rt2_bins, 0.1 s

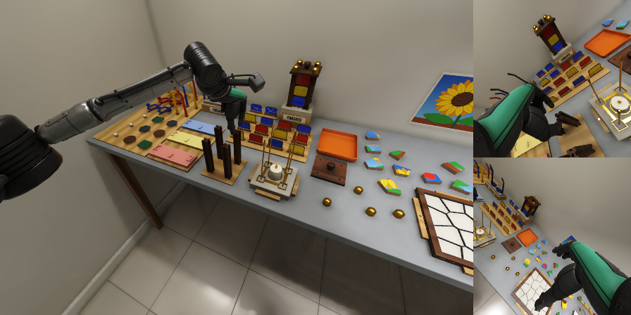R 408 -364 418, 1 0 -100, 100 -1 1, 96, tips 15 -12 123, 21 106 124, 4 106 125, -13 107 122, -28 104 102. L 619 90 156, 0 0 -100, -96 28 0, 19, tips 15 -23 124, 15 -71 125, 6 -44 74, -10 -40 66, -21 -39 60. Base. Head 9 33. Camera 162 13 461, 72 13 -68, 15 -99 -3

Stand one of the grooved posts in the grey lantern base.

0 128 128 128 128 128 128 0 128 128 128 128 128 128 128 128 128 128 128 128 128 128 128 128 128 128 128 128 128 198 128 128 128 128 128 128 128 128 128 128 128 128 128 128 128 128 128 128 128 128
